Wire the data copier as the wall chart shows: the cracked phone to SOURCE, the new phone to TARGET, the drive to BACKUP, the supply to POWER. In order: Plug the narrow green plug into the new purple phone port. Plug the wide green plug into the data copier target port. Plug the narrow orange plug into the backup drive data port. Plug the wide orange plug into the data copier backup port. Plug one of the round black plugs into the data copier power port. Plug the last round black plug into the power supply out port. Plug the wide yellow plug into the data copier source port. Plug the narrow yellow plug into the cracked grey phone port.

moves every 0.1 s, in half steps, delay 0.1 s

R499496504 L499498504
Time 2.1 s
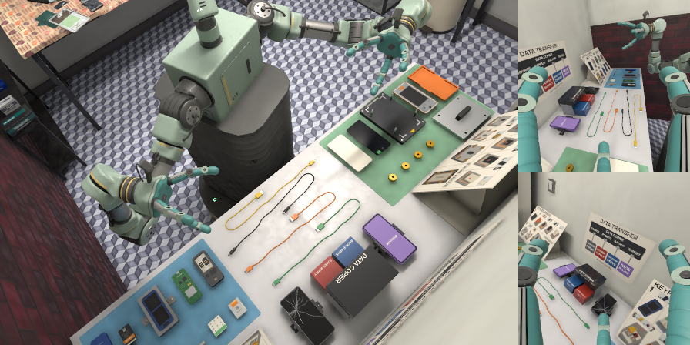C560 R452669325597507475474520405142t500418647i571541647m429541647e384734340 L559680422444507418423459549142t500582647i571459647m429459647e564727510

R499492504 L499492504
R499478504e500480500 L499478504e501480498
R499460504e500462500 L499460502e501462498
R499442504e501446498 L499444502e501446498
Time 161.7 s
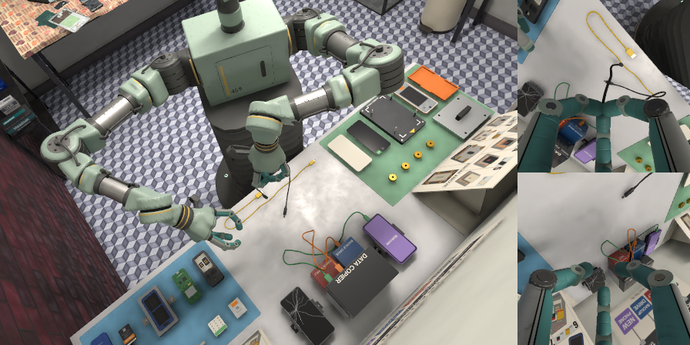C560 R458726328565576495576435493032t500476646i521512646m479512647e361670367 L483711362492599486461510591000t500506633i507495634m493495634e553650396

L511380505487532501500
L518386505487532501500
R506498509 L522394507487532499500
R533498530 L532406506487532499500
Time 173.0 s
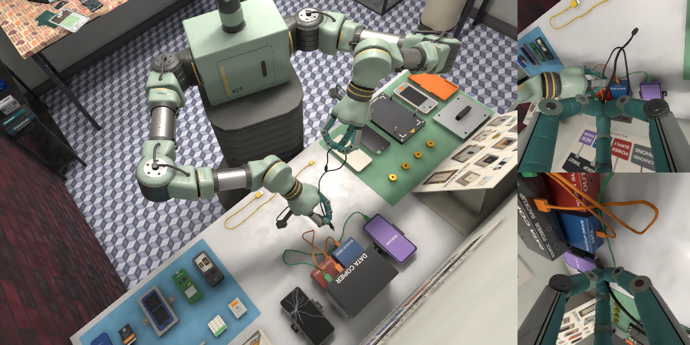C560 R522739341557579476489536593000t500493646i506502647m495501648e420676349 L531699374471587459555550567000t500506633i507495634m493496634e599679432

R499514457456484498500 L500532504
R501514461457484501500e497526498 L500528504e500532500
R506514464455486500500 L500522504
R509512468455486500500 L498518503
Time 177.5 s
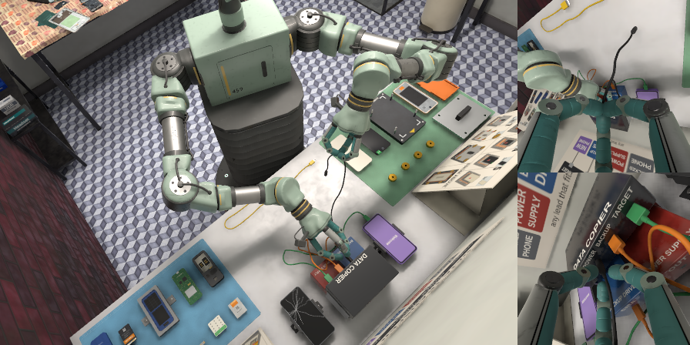C560 R532745319566542438472590532018t500483646i515508646m486508646e427698350 L532708375471587459555550567000t500506633i507495634m493496634e600687435

R496496502i499500500
R494486506503500502500
R492476509510500506500t500495500i504502500m496502500
R487466513514500511500t500493500i506504500m494503500
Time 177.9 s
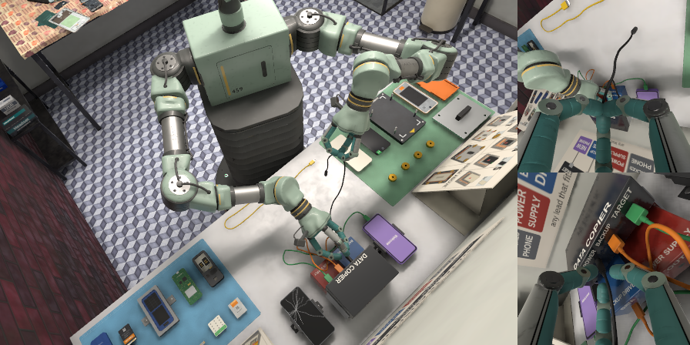C560 R532744320565544438472590533019t500483647i515509646m485509646e426697350 L532708375471587459555550567000t500506633i507495634m493496634e600687435

R484462518518500516500i506503500
R481462523520500517500
R477462526523502517500
R465470540526508504500
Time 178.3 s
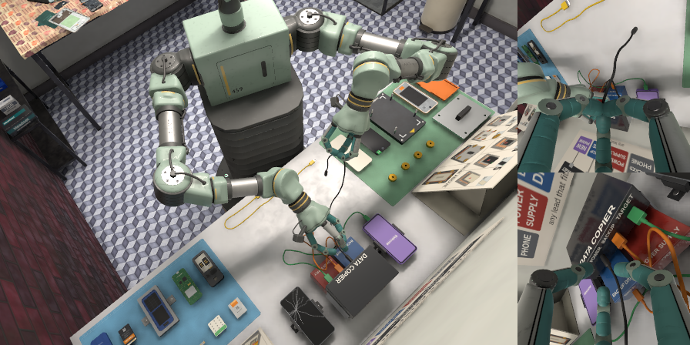C560 R529739323561556444464583543032t500476647i521512646m479512646e426685349 L532708375471587459555550567000t500506633i507495634m493496634e600687435

R454474554529516492500
R445480565531522482500
R443480563532526480500
R447482561532526480500
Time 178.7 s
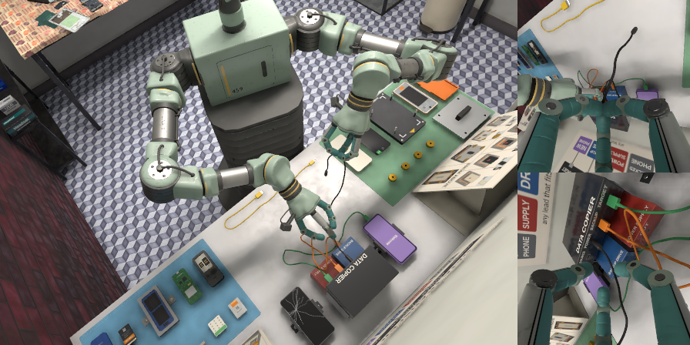C560 R521735332558563448472575560032t500476647i521512646m479512646e421678349 L532708375471587459555550567000t500506633i507495634m493496634e600687435

R450484561532526480500
R452486557532524480500
R454486554531524482500
R455486552531524482500
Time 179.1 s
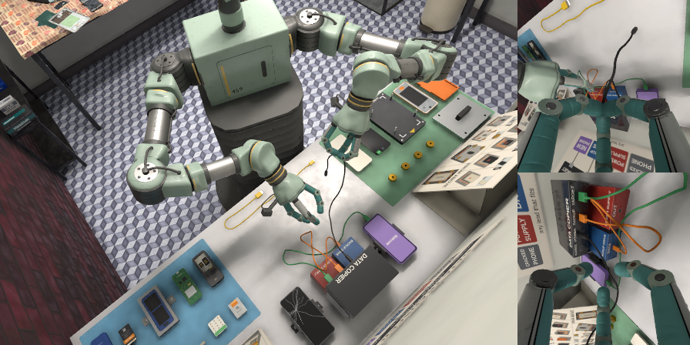C560 R512732343559565452492564577032t500476647i521512646m479512646e414679349 L532708375471587459555550567000t500506633i507495634m493496634e600687435

R460486553531526482500
R462488549532526480500
R467488548532526483500
R470490547532524483500
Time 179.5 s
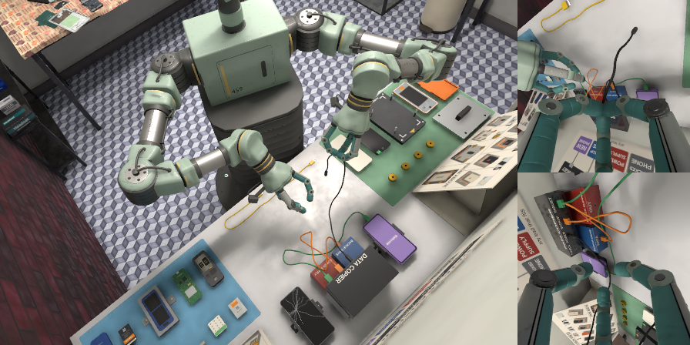C560 R505731352559567456512547587032t500476647i521512646m479512646e408680349 L532708375471587459555550567000t500506633i507495634m493496634e600687435

R473490547532524483500
R477490544532526483500
R479492541532526483500
R482492540532526483500
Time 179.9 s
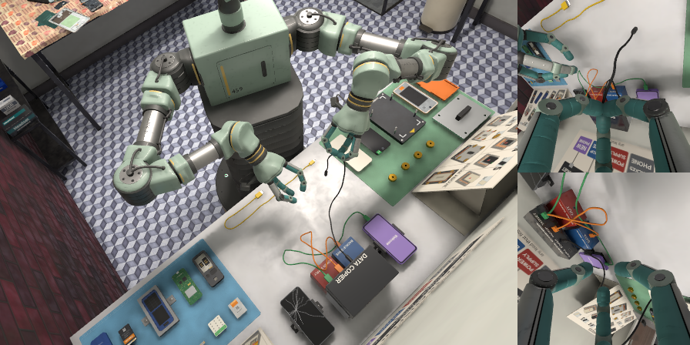C560 R501729360560570460530527592032t500476647i521512646m479512646e405681349 L532708375471587459555550567000t500506633i507495634m493496634e600687435

R484494540532524483500
R488494537533524485500
R492496535533524485500
R493496533533526485500
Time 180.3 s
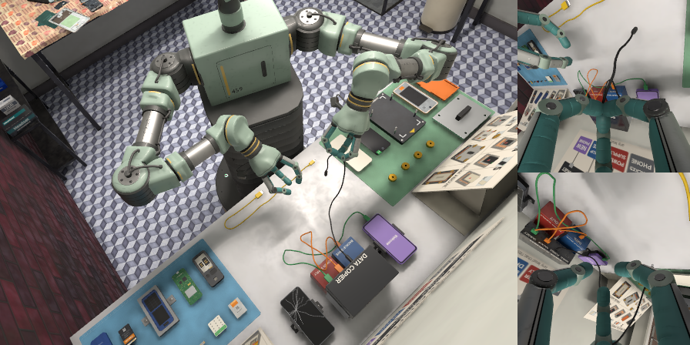C560 R498728366561571465546504589032t500476647i521512646m479512646e404682349 L532708375471587459555550567000t500506633i507495634m493496634e600687435

R496498533535526486500
R498498529535526486500
R499500528535524486500
R501500524534524488500
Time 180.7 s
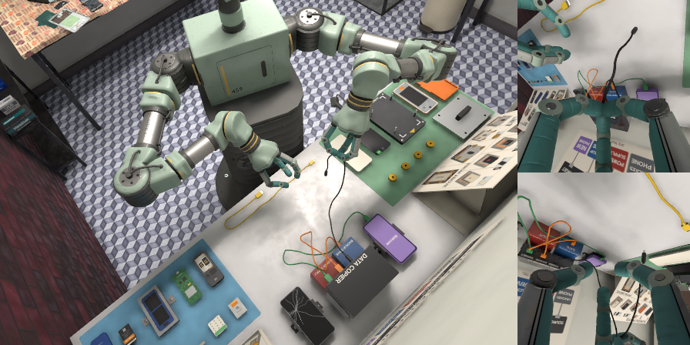C560 R498729372562573471559482579032t500476647i521512646m479512646e404683349 L532708375471587459555550567000t500506633i507495634m493496634e600687435

R503500521534524488500
R505500518535526489500
R506502516535526489500
R508502514534526491500
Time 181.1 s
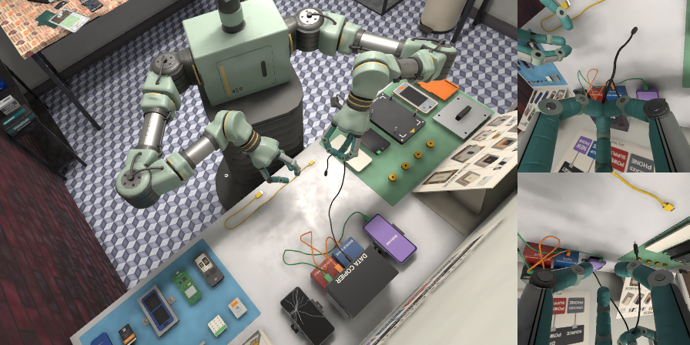C560 R499729375563574477568462563032t500476647i521512646m479512646e404686349 L532708375471587459555550567000t500506633i507495634m493496634e600687435

R509502513534524491500
R508502510534524491500
R506502509536526492500
R506504509535526494500
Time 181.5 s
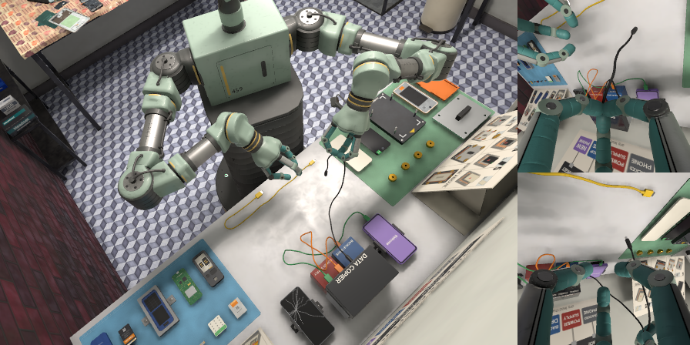C560 R500730377564575483574447541032t500476647i521512646m479512646e405689349 L532708375471587459555550567000t500506633i507495634m493496634e600687435

R506504509535526494500
R506504506535526494500
R504504505536526495500
R501504503535526496500
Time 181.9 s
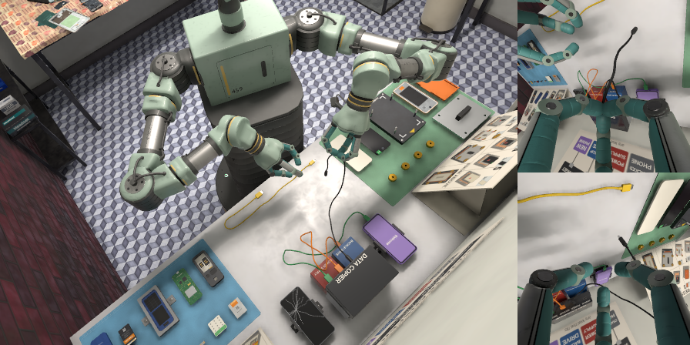C560 R502731378564576489576438516032t500476647i521512646m479512646e404692349 L532708375471587459555550567000t500506633i507495634m493496634e600687435

R501504503533524497500
R499502502523516498500
hold
R498496503503502499500
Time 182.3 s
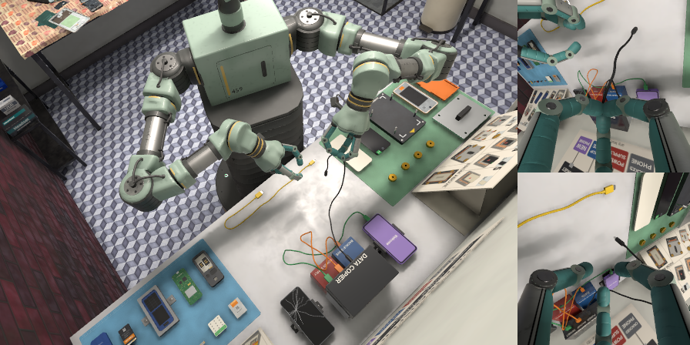C560 R502732379564576495576435494032t500476647i521512646m479512646e403694350 L532708375471587459555550567000t500506633i507495634m493496634e600687435

hold
hold
R521516508500492500500e518532502
R544532516499484497500e536550504
